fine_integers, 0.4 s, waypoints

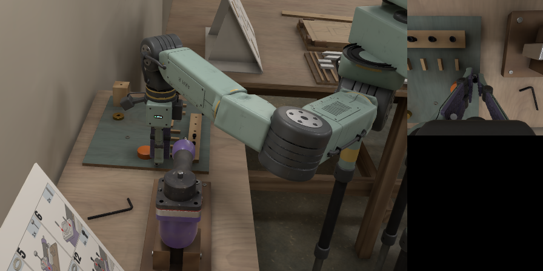R 638 -139 41, 0 0 -100, 37 93 0, 9. Camera 898 758 666, -32 -79 -52, -94 34 6
63779,-13860,4077,5896,30833,-39,865

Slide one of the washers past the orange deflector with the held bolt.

65452,-13622,4071,5902,30818,-21,0
